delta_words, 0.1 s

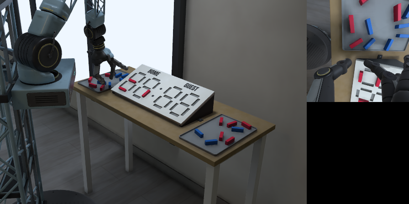R -241 738 1851, 16 98 14, 66 -21 72, 34, tips 0 -30 176, 30 125 157, 0 27 178, -30 120 161. Base. Camera 822, 0 43 90, 100 -1 0

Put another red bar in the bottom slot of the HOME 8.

R left 19 down 1 away 13 tipnear 3 ccw 1 tipleft 3 close 1t500500500i500500501m500500500r500503497 B500500500
